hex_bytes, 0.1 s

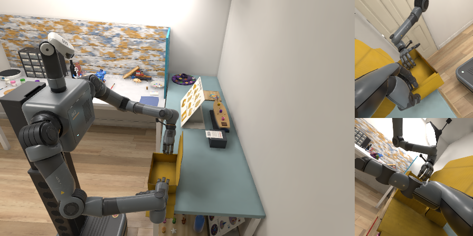R -27 983 736, 3 82 58, 11 -58 81, 67, tips 123 1 31, 27 84 125, 6 85 125, -16 83 121. L -7 891 953, -1 100 -1, 3 1 100, 16, tips 17 -31 123, 25 -62 123, 6 -63 124, -14 -64 120. Base. Camera 1838, 4 56 83, 100 -7 0

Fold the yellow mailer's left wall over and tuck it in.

80080080080080080073D80080080080080080080080080080080080080380080A800800800CBF800800800800800800800800800800800800800800800
